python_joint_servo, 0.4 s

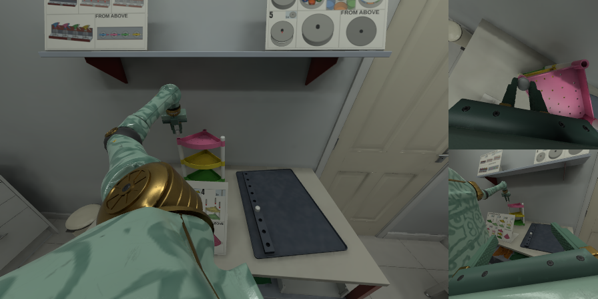R joints 16 53 -5 123 -68 74 -87, 344 -162 443, 1 100 -7, 99 0 17, 110. L joints 116 111 -90 67 97 -111 67, 135 834 365, 5 33 -94, 98 -18 -1, 24. Torso joints 486. Base. Head 66 32. Camera 63 82 696, 35 77 -53, 91 -41 0
right.servo_j([0.271, 0.926, -0.095, 2.144, -1.186, 1.290, -1.521])
right.gripper.move(0.110)
left.servo_j([2.028, 1.939, -1.563, 1.173, 1.700, -1.942, 1.175])
left.gripper.move(0.024)
torso.move(0.486)
base.move(0.000, 0.000, 0.000)
head.move(1.146, 0.558)

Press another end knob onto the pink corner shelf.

right.servo_j([0.273, 0.926, -0.096, 2.144, -1.186, 1.289, -1.521])
left.servo_j([2.027, 1.942, -1.587, 1.168, 1.687, -1.906, 1.167])
left.gripper.move(0.014)
head.move(1.143, 0.559)
